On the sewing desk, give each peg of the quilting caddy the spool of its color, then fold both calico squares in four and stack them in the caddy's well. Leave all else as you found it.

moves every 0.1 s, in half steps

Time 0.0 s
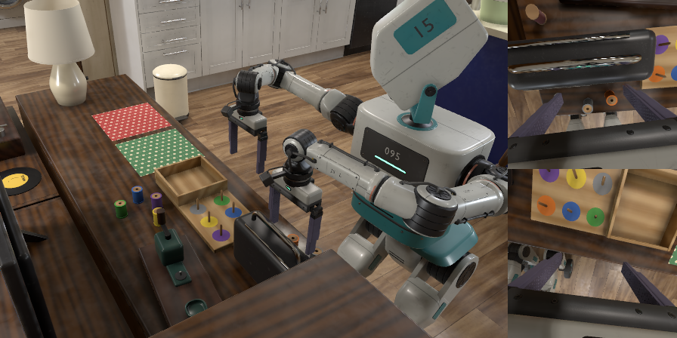C533 R500695558500600500440500580128e525649626 L528696472500600500440500580128e588638428

R500500500500500500460
R506502487499498502460 L511500491
R516504465496496502460 L528500473
R527506441494494506500e484476480 L545502453
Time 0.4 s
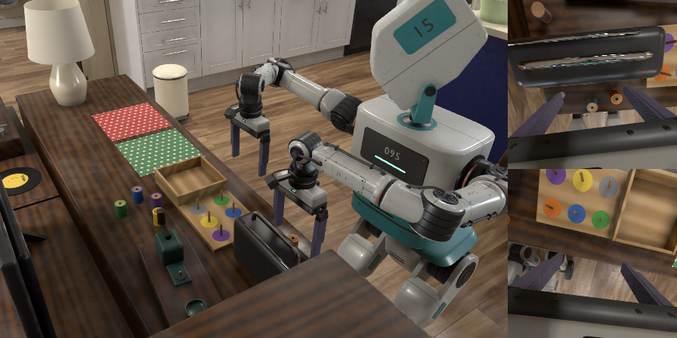C533 R502696553499600499439500579114e524647625 L532696469500600500440500580128e590638425

R538508420492492509460e477470470 L562502438
R545510410489490509460 L571502429
R545510405489488509468 L573502426
R543510406489490509500 L573504429
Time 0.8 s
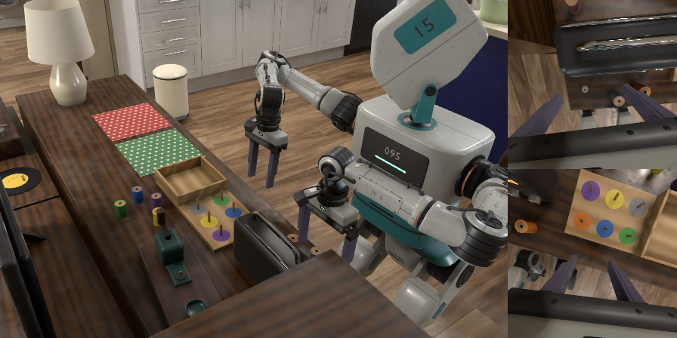C533 R511698534491599492433500574057e518638616 L547696453499600500440499580128e605640410

R544510407490490508500e475444433 L573504429e583506450
R545510405488488507500e479442426 L572502427
R544510404487490508500 L572502427
R544510404489490509500 L571502429
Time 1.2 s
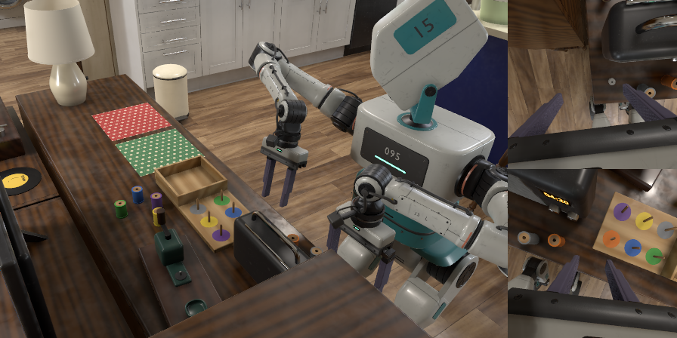C533 R519700516486598485428501569056e513626599 L561697439499600500440499580128e624642400

R545510405489490509500 L569502431
R539516411489490509500 L560502441
R536524420489490509500e496476411 L545502458
R527528437491492506500e500484428 L524502475
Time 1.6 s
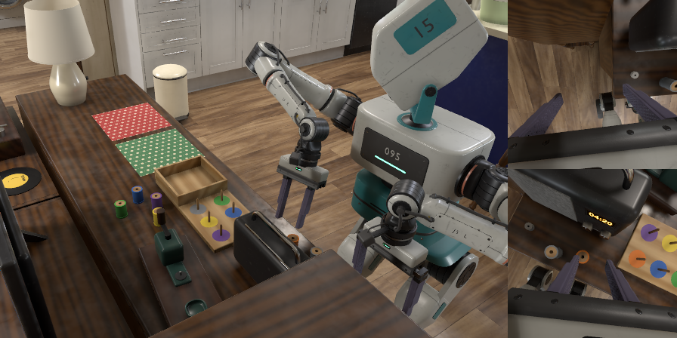C533 R530705495480595477422499563056e510618577 L574698426500600500440499580128e641645396

R519526453492494504500e497496446 L509500489
R511520472493496503500e498502467
hold
hold
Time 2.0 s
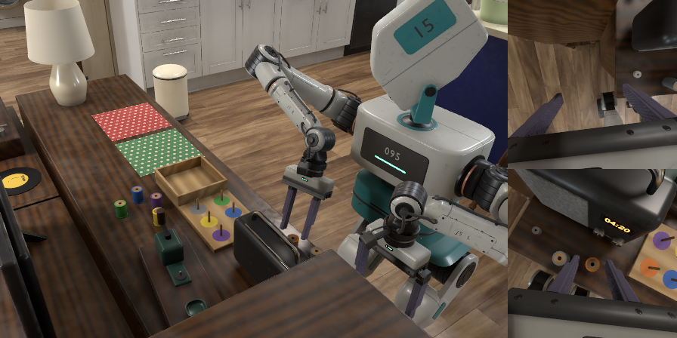C533 R532709490479594473421500561056e510618569 L575698425500600500440500580128e642645396

hold
hold
R497514501
R497530501
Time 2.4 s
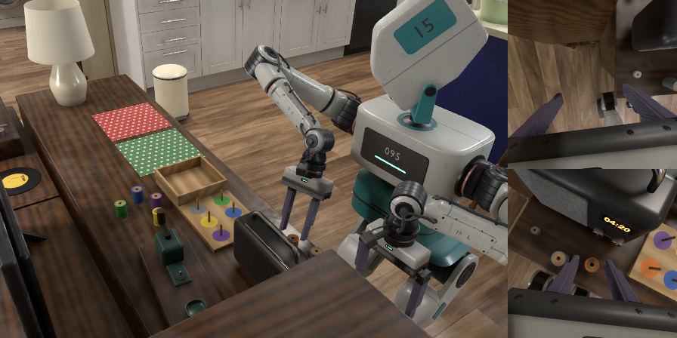C533 R531710490479594473421500561056e510618569 L575698425500600500440500580128e642645396

R500542500500498500500
R500544500
R500538500
R500528500
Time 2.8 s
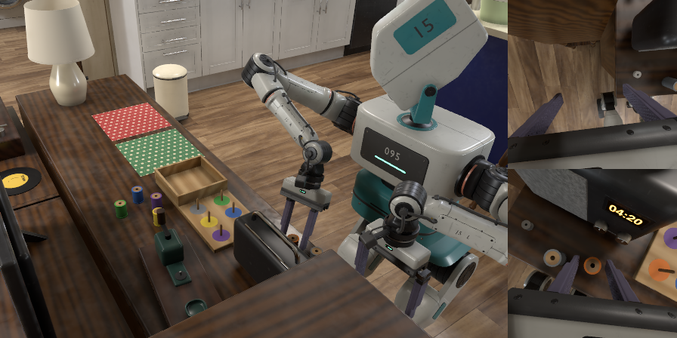C533 R531719490480594473420500560056e507623565 L575698425500600500440500580128e642645396

R500516500
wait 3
R500500500500500500471
hold
hold
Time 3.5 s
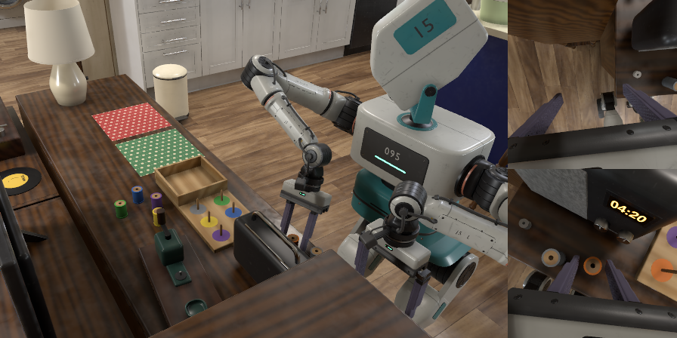C533 R531721490480594473420500560056e507624564 L575698425500600500440500580128e642645396

hold
hold
hold
R500488500
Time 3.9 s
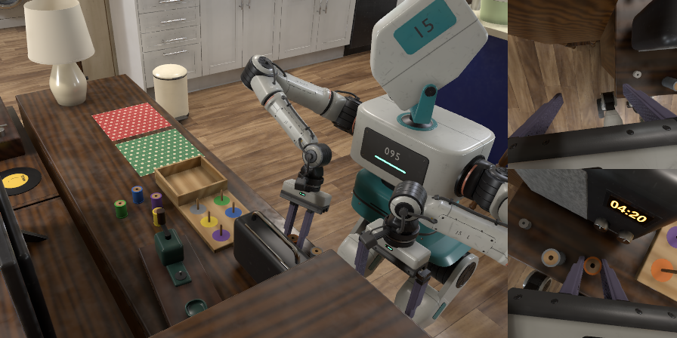C533 R531720490480594473420500560033e507624564 L575698425500600500440500580128e642645396

R500468500e511476512
R500442500500502500500
R500422500500506500500
R486418507500512500500
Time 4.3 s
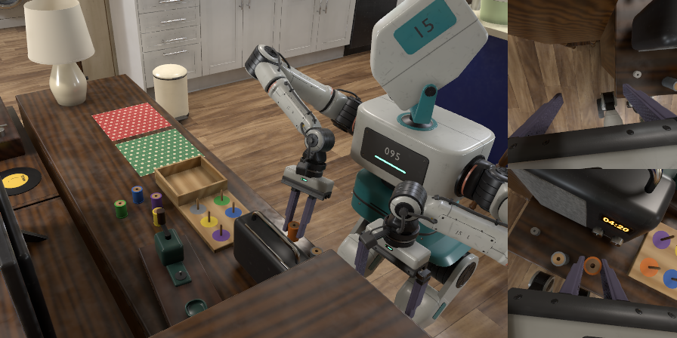C533 R531709490479594473422500562033e510618569 L575698425500600500440500580128e642645396

R464430522500518500500
R443454539500522500500
R428480548502520501500e503512569
R420498553502520501500e501522568
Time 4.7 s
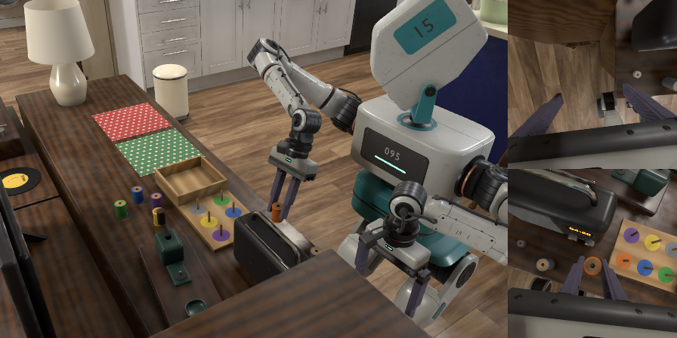C533 R518698499475594477432500574033e511618583 L575698425500600500440500580128e642645396

R417504553502520501500e499530567
R424508550501518503500e500532558
R436516542501516503500e500528543
R452522533502514501500e499522531
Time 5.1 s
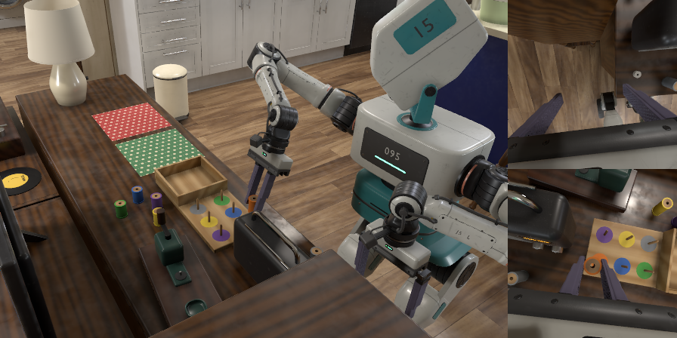C533 R504700508472594480441500581033e512625595 L575698425500600500440500580128e642645396

R463524524500510500500e497524519
R476518515500508500500e495522511
hold
hold
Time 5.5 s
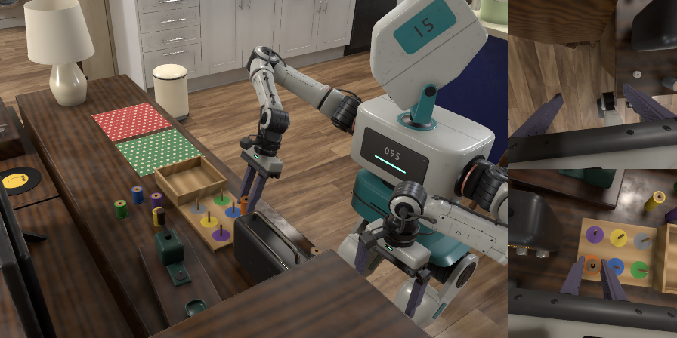C533 R499704512471594482446500584033e511629598 L575698425500600500440500580128e642645396

hold
R500500500
R500504500
R500512500
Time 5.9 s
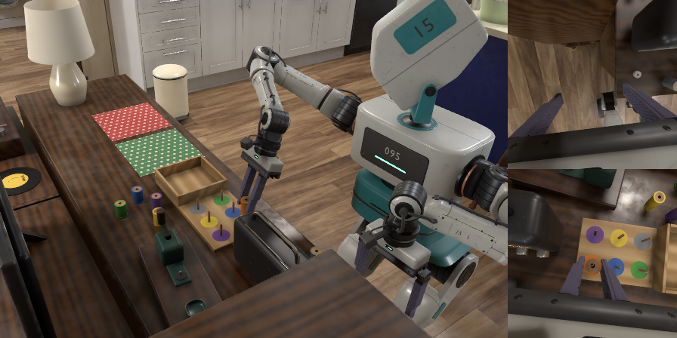C533 R499705512471594482446500584033e511629598 L575698425500600500440500580128e642645396

R500518500
R500522500
R500528500
R500534500e489526498
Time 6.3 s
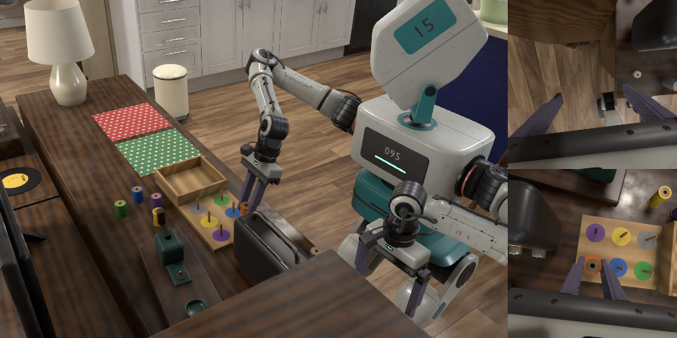C533 R499710512471594482446500584033e510630598 L575698425500600500440500580128e642645396

R500536500e488530500
R500534500
R500524500
R500512500
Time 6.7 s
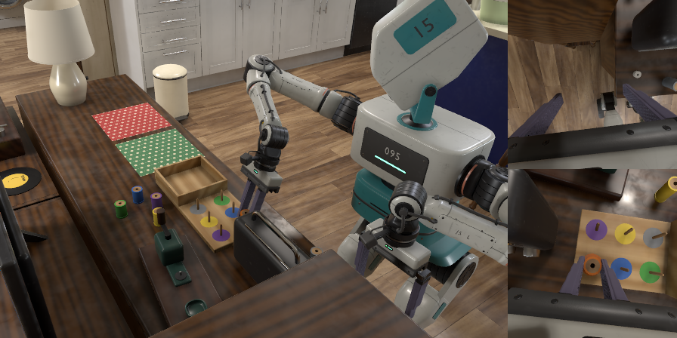C533 R499717512471594482446500584033e508635597 L575698425500600500440500580128e642645396

hold
hold
R500500500500500500511
hold
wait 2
